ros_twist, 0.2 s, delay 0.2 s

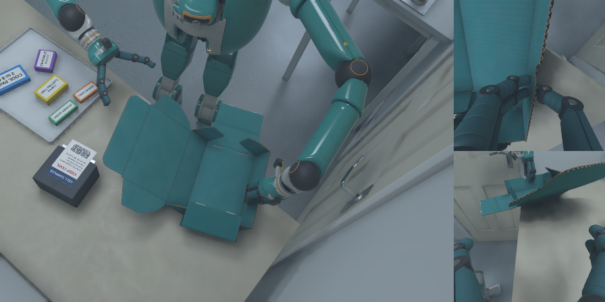R 398 -83 951, 30 87 -39, 95 -32 1, 126, tips 0 -90 135, 12 90 136, -12 90 136. L 565 365 900, 6 -30 -95, -16 94 -30, 0, tips 0 9 145, 12 -5 146, -12 -6 146. Base. Camera 992 248 1963, -45 0 -89, -34 93 17

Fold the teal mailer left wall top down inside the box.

right_twist: {linear: {x: 0.000, y: 0.000, z: 0.000}, angular: {x: 0.00, y: 0.00, z: 0.00}}
right_gripper: {position: 0.126}
right_thumb: {thumb_x: 0.000, thumb_y: 0.000, thumb_z: 0.000}
right_index: {index_x: 0.000, index_y: 0.000, index_z: 0.000}
right_middle: {middle_x: 0.000, middle_y: 0.000, middle_z: 0.000}
left_twist: {linear: {x: -0.058, y: -0.023, z: 0.003}, angular: {x: 0.02, y: 0.01, z: 0.57}}
left_gripper: {position: 0.000}
left_thumb: {thumb_x: 0.000, thumb_y: 0.000, thumb_z: 0.000}
left_index: {index_x: 0.000, index_y: -0.003, index_z: 0.005}
left_middle: {middle_x: 0.000, middle_y: 0.005, middle_z: -0.003}
cmd_vel: {linear: {x: 0.000, y: 0.000}, angular: {z: 0.00}}
